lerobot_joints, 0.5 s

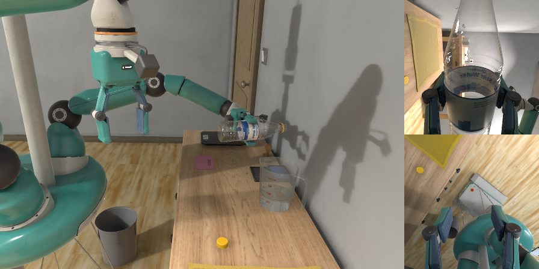R joints 0 5 78 -20 97 -132, 402 -333 1180, 0 0 -100, -77 -64 0, 58. L joints 4 63 51 -106 -75 -26, 692 17 1050, 19 -98 -1, -2 -1 100, 58. Torso joints 516. Camera 521 -798 1356, 3 93 -36, 100 -2 2
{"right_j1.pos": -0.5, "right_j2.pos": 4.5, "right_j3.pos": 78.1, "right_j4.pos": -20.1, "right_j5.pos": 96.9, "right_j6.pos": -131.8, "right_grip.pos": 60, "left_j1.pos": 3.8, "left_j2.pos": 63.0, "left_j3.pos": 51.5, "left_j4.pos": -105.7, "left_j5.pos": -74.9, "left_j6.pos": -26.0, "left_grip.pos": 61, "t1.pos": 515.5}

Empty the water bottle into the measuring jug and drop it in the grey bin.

{"right_j1.pos": -0.5, "right_j2.pos": 4.5, "right_j3.pos": 78.1, "right_j4.pos": -20.1, "right_j5.pos": 96.9, "right_j6.pos": -131.8, "right_grip.pos": 60, "left_j1.pos": 16.5, "left_j2.pos": 52.4, "left_j3.pos": 62.1, "left_j4.pos": -107.0, "left_j5.pos": -74.6, "left_j6.pos": -43.2, "left_grip.pos": 57, "t1.pos": 515.5}
